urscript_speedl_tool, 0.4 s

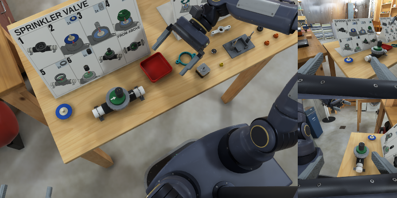R 63 703 374, -66 42 -62, -69 0 73, 110. L -336 743 -8, 4 7 100, 99 12 -4, 110. Base. Camera 936, 0 94 33, 100 0 0

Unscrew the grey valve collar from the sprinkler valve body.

speedl(in_tool([0.020, 0.053, 0.143, -0.08, -0.65, 0.14]), a=5) # right
rq_move(0) # right
speedl(in_tool([0.000, 0.000, 0.000, 0.00, 0.00, 0.00]), a=5) # left
rq_move(0) # left
set_base([0.000, 0.000, 0.000])
